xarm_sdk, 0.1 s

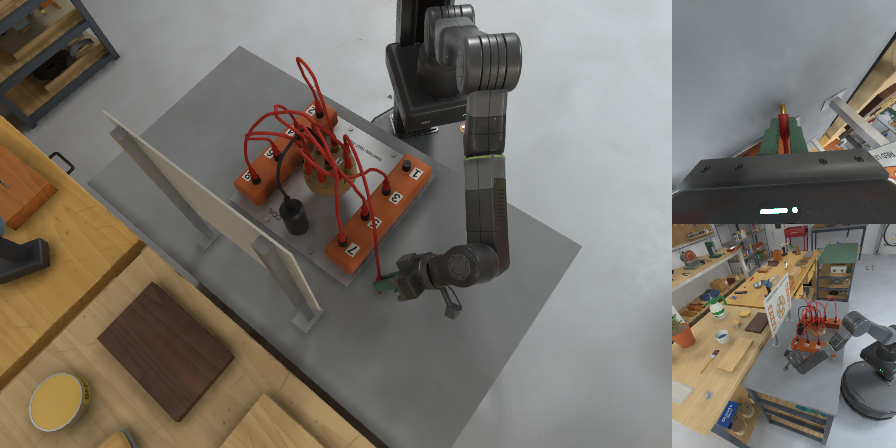R 680 -311 33, -21 -68 -70, 58 -66 48, 13. Base. Camera 970 -370 981, -43 -2 -90, 17 98 -10
arm.set_servo_cartesian([679.7, -310.8, 32.7, 145.8, 32.1, 21.3])
arm.set_gripper_position(101)
base.move(0.0, 0.0, 0.0)

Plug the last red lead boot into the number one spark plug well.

arm.set_servo_cartesian([679.2, -311.4, 43.7, 145.8, 32.1, 21.3])
arm.set_gripper_position(0)
